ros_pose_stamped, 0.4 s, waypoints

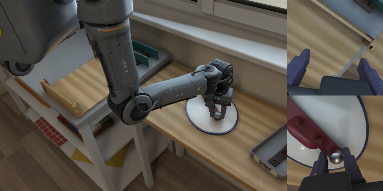R 322 -439 832, 0 -1 -100, 2 -100 1, 32. L 454 93 982, 0 0 -100, 0 -100 0, 94. Base. Camera -420 -546 1643, 64 36 -68, 37 -92 -14
right_pose: {position: {x: 0.3216, y: -0.4390, z: 0.8320}, orientation: {x: 1.000, y: 0.011, z: -0.002, w: 0.003}}
right_gripper: {position: 0.0316}
left_pose: {position: {x: 0.4538, y: 0.0925, z: 0.9818}, orientation: {x: 1.000, y: 0.000, z: 0.000, w: 0.000}}
left_gripper: {position: 0.0940}
base: {forward: 0.0000, left: 0.0000, turn_left: 0.000}

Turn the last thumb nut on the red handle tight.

right_pose: {position: {x: 0.3222, y: -0.4389, z: 0.8316}, orientation: {x: 0.888, y: 0.460, z: 0.000, w: 0.001}}
right_gripper: {position: 0.0322}
left_pose: {position: {x: 0.4537, y: 0.0923, z: 0.9816}, orientation: {x: 1.000, y: 0.000, z: 0.000, w: 0.000}}
base: {forward: -0.0001, left: -0.0002, turn_left: 0.000}
